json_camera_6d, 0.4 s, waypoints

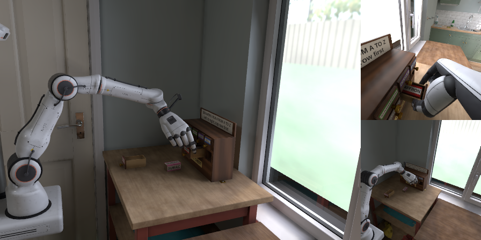R 49 129 1380, 42 82 39, 37 24 -90, 29, tips 20 31 176, 20 100 178, 9 64 90, -15 60 80, -31 60 72. Base. Camera 600, 3 -97 -25
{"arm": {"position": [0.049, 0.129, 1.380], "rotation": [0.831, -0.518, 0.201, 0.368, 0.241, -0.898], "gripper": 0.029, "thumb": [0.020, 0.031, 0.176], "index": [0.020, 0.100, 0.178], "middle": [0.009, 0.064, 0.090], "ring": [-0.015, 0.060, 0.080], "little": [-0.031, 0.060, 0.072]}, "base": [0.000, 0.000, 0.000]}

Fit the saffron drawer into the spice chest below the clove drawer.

{"arm": {"position": [0.059, 0.128, 1.385], "rotation": [0.829, -0.521, 0.201, 0.369, 0.242, -0.897], "gripper": 0.014, "thumb": [0.023, 0.060, 0.169], "index": [0.024, 0.072, 0.171], "middle": [0.009, 0.064, 0.090], "ring": [-0.015, 0.061, 0.080], "little": [-0.031, 0.060, 0.072]}, "base": [0.000, 0.000, 0.000]}
